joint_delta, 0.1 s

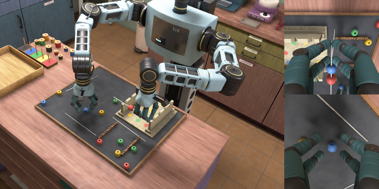R joints 101 19 -110 67 -74 75 -85, 583 -99 60, 5 5 -100, 64 -77 -1, 32, tips 19 -24 131, 19 24 131, -19 24 131, -19 -24 131. L joints 95 37 -84 89 -88 101 51, 515 173 143, 0 5 -100, 100 0 0, 0, tips 19 8 131, 19 -8 131, -19 -8 131, -19 8 131. Torso joints 685. Base. Camera 1174 576 949, -62 -41 -67, -61 79 8

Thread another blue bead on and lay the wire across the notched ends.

R500498498498497501496501t500500500i500501500m500500500r500501499 Lt500497498i500505498m500506497r500494497
